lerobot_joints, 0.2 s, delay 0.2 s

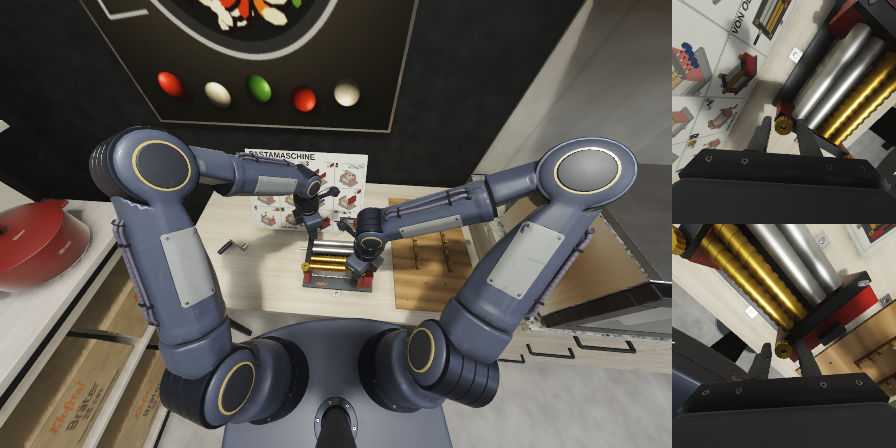R joints 18 38 53 131 -60 57 35, 306 -97 977, 0 0 -100, 70 -71 0, 35. L joints -16 43 9 99 -32 51 -24, 454 51 977, 0 0 -100, -94 -34 0, 35. Torso joints 592. Base. Head -3 55. Camera 45 -5 1595, 57 -3 -82, -6 -100 0
{"right_j1.pos": 18.2, "right_j2.pos": 37.9, "right_j3.pos": 53.0, "right_j4.pos": 130.8, "right_j5.pos": -60.0, "right_j6.pos": 56.9, "right_j7.pos": 35.1, "right_grip.pos": 32, "left_j1.pos": -15.7, "left_j2.pos": 43.2, "left_j3.pos": 9.0, "left_j4.pos": 98.8, "left_j5.pos": -32.1, "left_j6.pos": 51.2, "left_j7.pos": -24.1, "left_grip.pos": 32, "t1.pos": 592.3, "forward.pos": 0.0, "left.pos": 0.0, "turn_left.pos": 0.0, "pan.pos": -3.4, "tilt.pos": 54.9}

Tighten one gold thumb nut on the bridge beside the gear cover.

{"right_j1.pos": 23.9, "right_j2.pos": 43.7, "right_j3.pos": 61.1, "right_j4.pos": 130.8, "right_j5.pos": -64.5, "right_j6.pos": 63.5, "right_j7.pos": -12.6, "right_grip.pos": 32, "left_j1.pos": -24.3, "left_j2.pos": 42.9, "left_j3.pos": -2.7, "left_j4.pos": 98.8, "left_j5.pos": -22.5, "left_j6.pos": 48.3, "left_j7.pos": 17.8, "left_grip.pos": 32, "t1.pos": 592.9, "forward.pos": 0.0, "left.pos": -0.1, "turn_left.pos": 0.0, "pan.pos": -3.3, "tilt.pos": 54.9}
